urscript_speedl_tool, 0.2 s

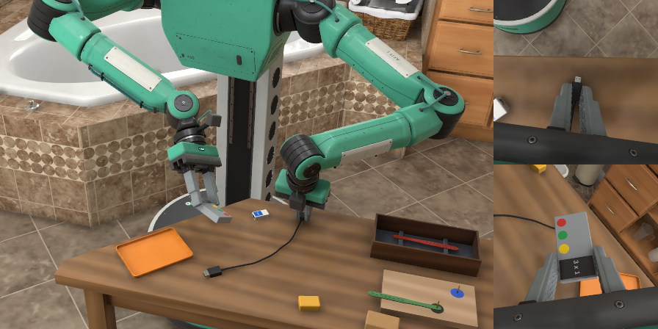R -55 785 1036, 28 59 -75, -65 -46 -61, 41. L 164 879 1124, 12 94 31, 92 1 -38, 10. Camera 1695, 2 55 83, 100 -4 0

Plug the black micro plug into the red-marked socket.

speedl(in_tool([0.000, 0.000, 0.000, 0.00, 0.00, 0.00]), a=5) # right
rq_move(182) # right
speedl(in_tool([-0.004, -0.010, -0.037, 0.02, 0.02, -0.04]), a=5) # left
rq_move(254) # left
